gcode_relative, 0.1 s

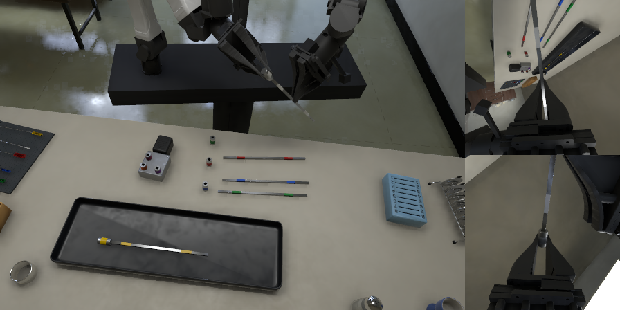R 376 -3 302, 94 31 16, -34 69 64, 15. L 366 92 212, 43 -65 -62, 90 37 24, 5. Camera 897 -166 747, -56 12 -82, 11 99 7

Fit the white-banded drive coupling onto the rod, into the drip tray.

T1 G91 G1 X0.0 Y0.0 Z0.0 A0.0 B0.0 C0.0 S4.9
T2 G91 G1 X-0.2 Y-1.1 Z-0.1 A-0.5 B0.2 C0.0 S0.0
